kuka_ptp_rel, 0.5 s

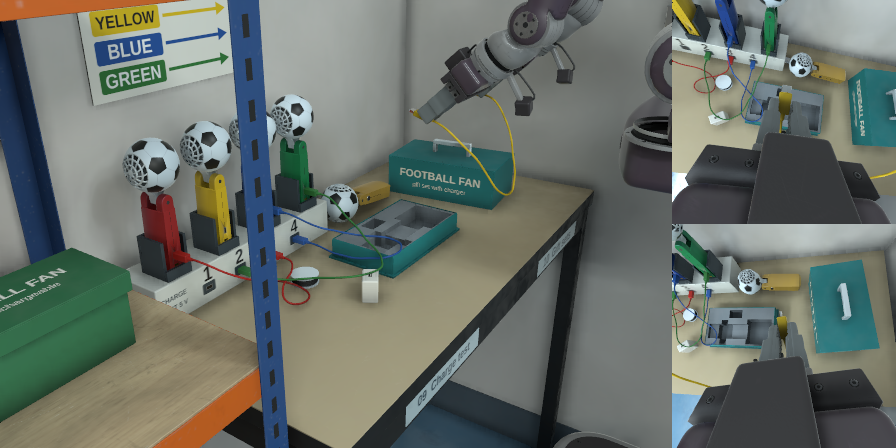R joints -38 -10 49 107 70 -21 -47, 433 8 281, 69 12 -71, 16 -99 -1, 11. L joints 10 -9 36 133 -15 -28 7, 428 226 281, 74 1 -67, 1 -100 0, 15. Torso joints 787. Base. Camera -78 1181 553, 55 -73 -41, -81 -59 -2

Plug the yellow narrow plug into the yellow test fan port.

R: PTP_REL {A1 -0.11, A2 0.04, A3 -0.07, A4 0.04, A5 0.11, A6 -0.08, A7 -0.04}
R: GRIP(0.0)
L: PTP_REL {A1 0.11, A2 -0.02, A3 -0.01, A4 0.06, A5 -0.19, A6 -0.06, A7 0.10}
L: GRIP(0.0)
SET_base({forward 28.8, left 77.8, turn_left 0.10})
